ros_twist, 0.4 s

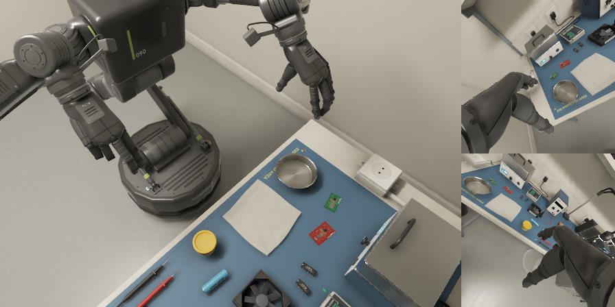R 424 -297 220, 0 0 -100, 100 0 0, 96, tips 15 -12 123, 24 105 124, 6 106 125, -10 39 68, -21 38 61. L 599 82 223, 0 0 -100, -100 0 0, 96, tips 15 12 123, 21 -106 124, 4 -106 125, -13 -107 122, -28 -104 102. Camera 856 -394 748, -41 40 -82, 70 71 0

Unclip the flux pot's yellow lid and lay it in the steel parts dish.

right_twist: {linear: {x: 0.000, y: 0.000, z: 0.000}, angular: {x: 0.00, y: 0.00, z: 0.00}}
right_gripper: {position: 0.096}
right_thumb: {thumb_x: 0.000, thumb_y: 0.000, thumb_z: 0.000}
right_index: {index_x: 0.000, index_y: 0.000, index_z: 0.000}
right_middle: {middle_x: 0.000, middle_y: 0.000, middle_z: 0.000}
right_ring: {ring_x: 0.000, ring_y: 0.000, ring_z: 0.000}
right_little: {little_x: 0.000, little_y: 0.003, little_z: -0.003}
left_twist: {linear: {x: 0.000, y: 0.000, z: 0.000}, angular: {x: 0.00, y: 0.00, z: 0.00}}
left_gripper: {position: 0.072}
left_thumb: {thumb_x: 0.000, thumb_y: 0.000, thumb_z: 0.000}
left_index: {index_x: -0.012, index_y: 0.000, index_z: 0.000}
left_middle: {middle_x: 0.004, middle_y: 0.153, middle_z: -0.105}
left_ring: {ring_x: 0.006, ring_y: 0.167, ring_z: -0.105}
left_little: {little_x: 0.017, little_y: 0.153, little_z: -0.041}
